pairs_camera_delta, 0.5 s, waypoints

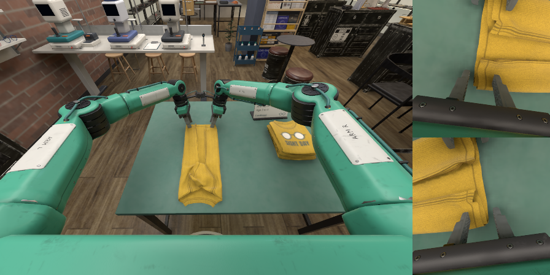R 33 -82 801, -24 74 63, -1 -65 76, 41. L -93 -80 800, 24 74 63, -1 65 -76, 41. Base. Head 0 49. Camera 577, 0 -66 -75

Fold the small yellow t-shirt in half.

R: position x=-2 y=+7 z=+7 rotation rx=+0.1 ry=+0.0 rz=+0.0 | L: position x=+2 y=+7 z=+7 | base forward=+0 left=+0 turn_left=+0.0
